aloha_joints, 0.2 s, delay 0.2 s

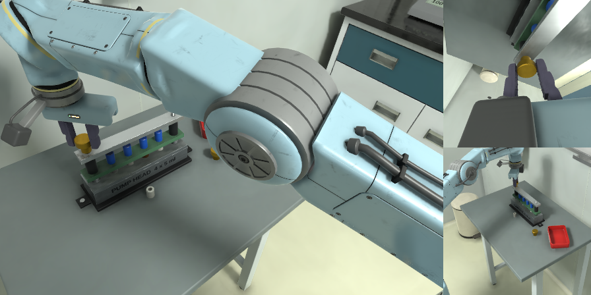R joints -23 68 -13 31 -17 97 32, 735 245 152, 0 0 -100, -71 -70 0, 28. Torso joints 530. Camera 297 335 527, 50 -52 -69, -65 -75 8
[-0.402, 1.195, -0.229, 0.539, -0.303, 1.701, 0.561, 0.39, 0.530]

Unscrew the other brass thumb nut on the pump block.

[-0.379, 1.126, -0.075, 0.678, -0.402, 1.594, -0.226, 0.26, 0.530]
